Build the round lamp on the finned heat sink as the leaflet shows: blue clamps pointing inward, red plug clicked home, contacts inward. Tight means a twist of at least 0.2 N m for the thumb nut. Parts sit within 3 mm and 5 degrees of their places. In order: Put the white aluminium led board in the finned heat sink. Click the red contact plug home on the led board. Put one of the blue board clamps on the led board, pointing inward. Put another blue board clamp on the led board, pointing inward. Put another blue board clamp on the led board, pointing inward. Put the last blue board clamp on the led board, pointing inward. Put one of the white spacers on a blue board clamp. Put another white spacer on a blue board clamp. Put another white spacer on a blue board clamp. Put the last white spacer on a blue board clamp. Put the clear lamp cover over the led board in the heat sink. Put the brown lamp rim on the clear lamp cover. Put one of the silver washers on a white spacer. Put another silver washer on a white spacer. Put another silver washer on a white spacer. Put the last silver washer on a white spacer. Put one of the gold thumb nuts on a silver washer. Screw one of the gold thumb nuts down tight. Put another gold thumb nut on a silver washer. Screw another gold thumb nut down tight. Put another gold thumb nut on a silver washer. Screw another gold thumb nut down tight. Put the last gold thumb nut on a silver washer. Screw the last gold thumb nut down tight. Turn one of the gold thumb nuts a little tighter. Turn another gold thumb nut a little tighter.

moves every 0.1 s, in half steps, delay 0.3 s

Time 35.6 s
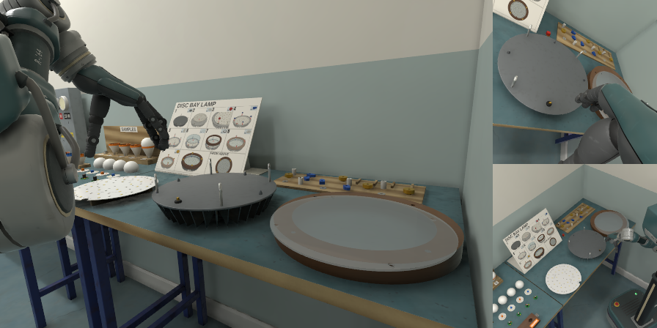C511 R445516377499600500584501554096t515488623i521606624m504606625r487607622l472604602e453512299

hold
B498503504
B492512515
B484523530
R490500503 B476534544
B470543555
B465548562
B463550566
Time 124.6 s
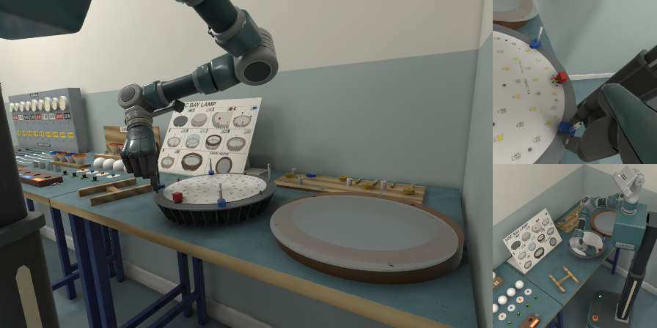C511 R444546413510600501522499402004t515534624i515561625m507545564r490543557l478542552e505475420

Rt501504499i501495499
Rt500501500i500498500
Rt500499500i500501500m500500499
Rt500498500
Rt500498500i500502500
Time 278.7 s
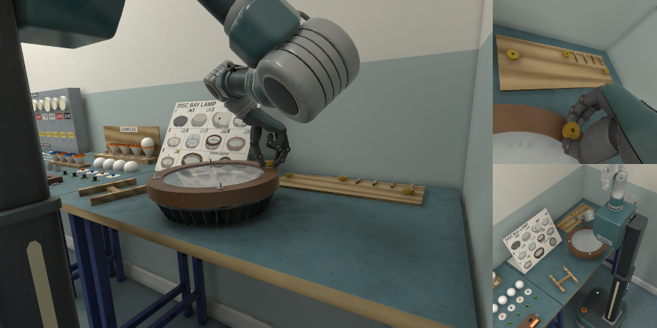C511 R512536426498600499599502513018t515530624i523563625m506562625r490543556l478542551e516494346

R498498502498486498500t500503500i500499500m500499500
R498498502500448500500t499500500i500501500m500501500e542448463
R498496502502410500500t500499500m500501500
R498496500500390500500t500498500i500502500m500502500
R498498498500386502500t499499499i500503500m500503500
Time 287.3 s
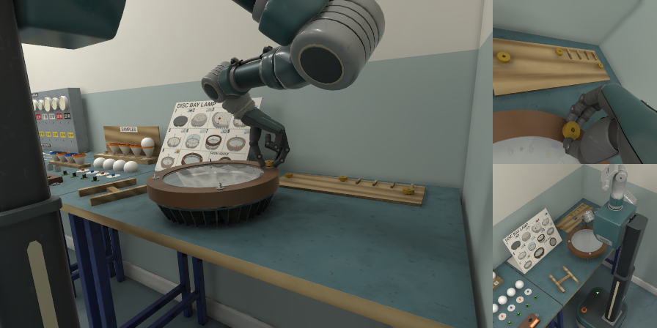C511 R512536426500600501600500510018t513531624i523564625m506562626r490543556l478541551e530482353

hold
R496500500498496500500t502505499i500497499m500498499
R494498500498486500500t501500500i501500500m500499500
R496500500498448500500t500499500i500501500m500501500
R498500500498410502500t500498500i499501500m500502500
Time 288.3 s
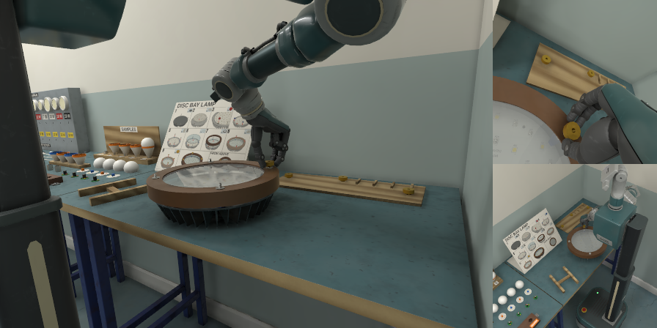C511 R511536426499600499566501576024t514527624i523567625m505565626r490543556l478541551e537463340

R500498500500430502500m501501500
R500498502500442502500r500501503l500500502
R500498502500450500500r500500502
R498500500502454500500r500500502
R496500500502458500500r500499502l501500502
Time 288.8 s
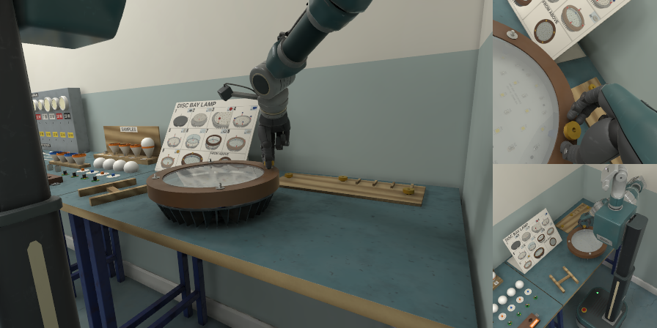C511 R511537426499600498498502600031t515524624i524570625m506570625r490541563l478540556e539449334

R498498500500458500500
R498500500500458500500
R496500502500456500500r500500501l500500501
R494500500500452500500
R496498500500442500500l500499501
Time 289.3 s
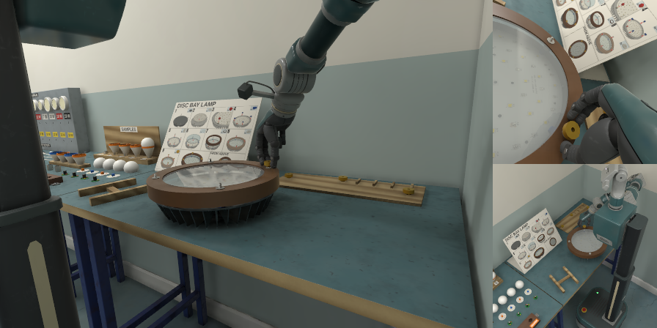C511 R512537426499600499459501591031t515524624i524570625m506570625r490541566l479540558e541447337

R496498500500432502500e510510537
R494498502500416502500
R494498502500400500500
R496498502500392500500
R496498502500390500500
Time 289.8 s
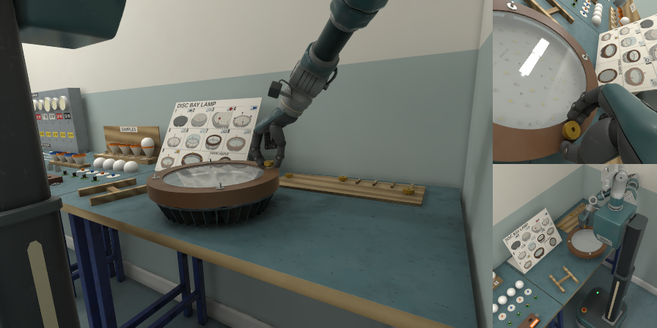C511 R512537426499600498416500553031t515524624i524570625m506570625r490541566l478539560e543449346

R496500500500390500500e502518594
R496500500500390500500
R496498500498388500500
R496500498498388498500e491506582
R498500498500390498500
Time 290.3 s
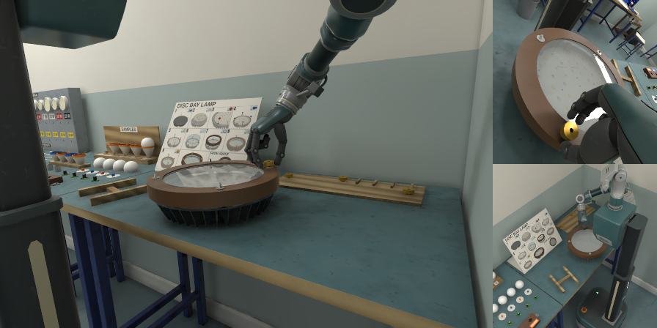C511 R511536427498600499410498457031t515524624i524570625m506570625r490541566l478539560e544455369

R498500500500390498500
R496500498500388498500e491494554
R496500498500396498500
R498498500500436498500
R498500500500476500500
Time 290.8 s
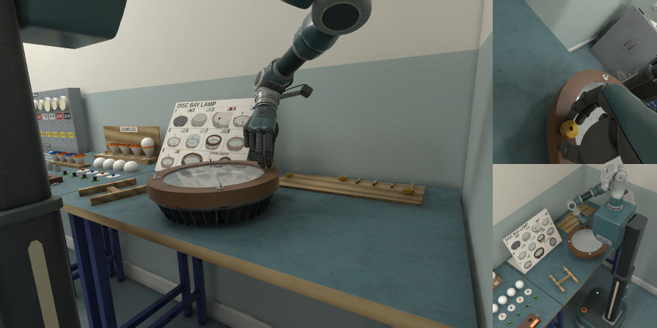C511 R511536426499600499490498400031t515524624i524570625m506570625r490541566l478539560e541456386

hold
hold
hold
hold
Rt500504500i500496500m500496500
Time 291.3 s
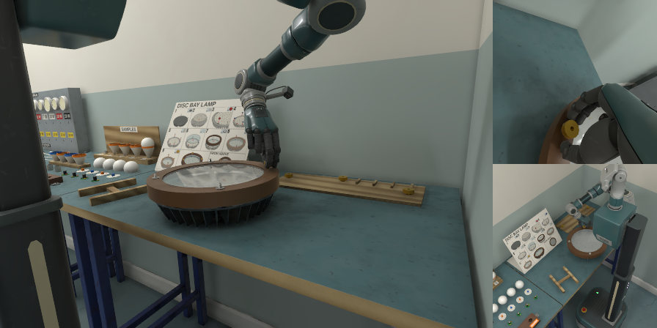C511 R512536426499600498520499402031t515524624i524570625m506570625r490541566l478539560e541455389

R498498500500502498500
R500498500500504498500m500496500
R498498500500510500500t500503500i500496500m500496500
R498500500500520500500t500503500i500496500m500496500
R498500500500532500500i500501500m500496500
R498500500502564500500t500503500m499500500
R498502500502594500500t501501500i500498500m500499500e509504460
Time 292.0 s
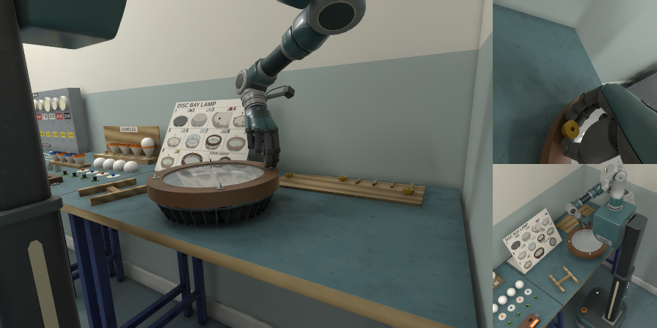C511 R512536426499600498514498401022t515528624i524566625m506565625r490541566l478539560e541455389

R500502498500608500500t501505498i499495499m500496498r500500498l501501498
R500500498500612500500t502510498i499493499m500494498r500500497
R498500498500612500500t501510497l501501497
R498498498502612500500t502510498r500500497e509488420
R498500498502612498500i499494499r500500497l501500498
